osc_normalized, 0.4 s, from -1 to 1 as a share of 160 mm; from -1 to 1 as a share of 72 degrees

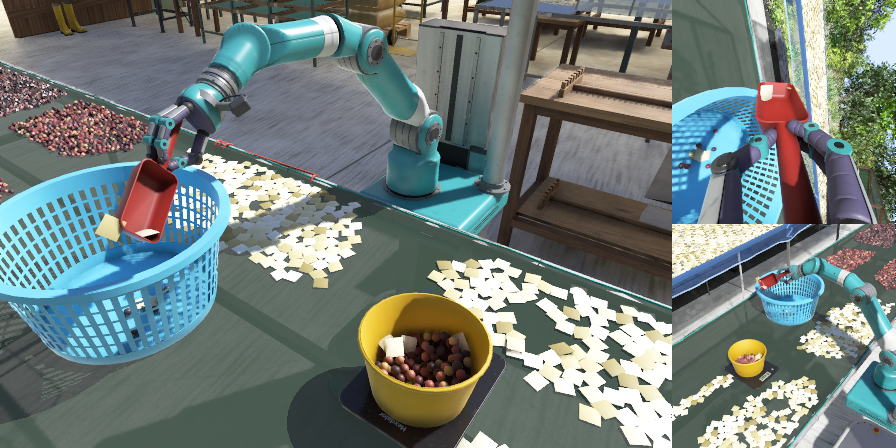R 713 -30 309, 88 16 -45, 46 -9 88, 11, tips 0 -13 121, 10 10 122, -10 15 122. Camera 1053 545 608, -65 -52 -55, -62 79 -2

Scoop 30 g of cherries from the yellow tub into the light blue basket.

[-0.089, 0.669, -0.108, -0.013, 0.078, 0.140, 1.00, 0.000, 0.000, 0.000, 0.000, 0.000, 0.000, 0.000, 0.000, 0.000]
